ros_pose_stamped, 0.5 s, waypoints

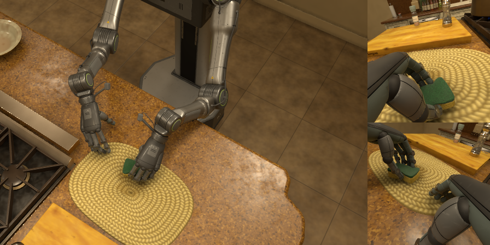R 800 155 25, -14 39 -91, 87 48 7, 114, tips 18 -13 147, 25 124 148, 5 125 149, -15 126 144, -33 123 122. L 861 331 33, 25 -34 -91, -93 -35 -13, 47, tips 20 -20 149, 25 -85 149, 5 -84 149, -15 -80 145, -33 -81 130. Camera 1313 821 1414, -45 -27 -85, -54 84 2
right_pose: {position: {x: 0.7999, y: 0.1551, z: 0.0252}, orientation: {x: -0.492, y: -0.844, z: -0.137, w: 0.162}}
right_gripper: {position: 0.1142}
right_thumb: {thumb_x: 0.0178, thumb_y: -0.0129, thumb_z: 0.1469}
right_index: {index_x: 0.0251, index_y: 0.1241, index_z: 0.1484}
right_middle: {middle_x: 0.0047, middle_y: 0.1247, middle_z: 0.1491}
right_ring: {ring_x: -0.0145, ring_y: 0.1260, ring_z: 0.1443}
right_little: {little_x: -0.0334, little_y: 0.1230, little_z: 0.1224}
left_pose: {position: {x: 0.8613, y: 0.3306, z: 0.0333}, orientation: {x: 0.796, y: -0.565, z: 0.205, w: 0.067}}
left_gripper: {position: 0.0465}
left_thumb: {thumb_x: 0.0201, thumb_y: -0.0205, thumb_z: 0.1488}
left_index: {index_x: 0.0252, index_y: -0.0852, index_z: 0.1494}
left_middle: {middle_x: 0.0047, middle_y: -0.0844, middle_z: 0.1491}
left_ring: {ring_x: -0.0153, ring_y: -0.0802, ring_z: 0.1454}
left_little: {little_x: -0.0332, little_y: -0.0807, little_z: 0.1300}

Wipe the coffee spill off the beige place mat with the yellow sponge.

right_pose: {position: {x: 0.7998, y: 0.1556, z: 0.0232}, orientation: {x: -0.497, y: -0.841, z: -0.131, w: 0.170}}
right_thumb: {thumb_x: 0.0177, thumb_y: -0.0126, thumb_z: 0.1470}
right_ring: {ring_x: -0.0160, ring_y: 0.1239, ring_z: 0.1453}
left_pose: {position: {x: 0.8517, y: 0.4228, z: 0.0313}, orientation: {x: 0.802, y: -0.559, z: 0.202, w: 0.066}}
left_gripper: {position: 0.0318}
left_thumb: {thumb_x: 0.0182, thumb_y: -0.0273, thumb_z: 0.1475}
left_index: {index_x: 0.0251, index_y: -0.0818, index_z: 0.1494}
left_middle: {middle_x: 0.0048, middle_y: -0.0826, middle_z: 0.1480}
left_ring: {ring_x: -0.0152, ring_y: -0.0782, ring_z: 0.1450}
left_little: {little_x: -0.0331, little_y: -0.0805, little_z: 0.1300}
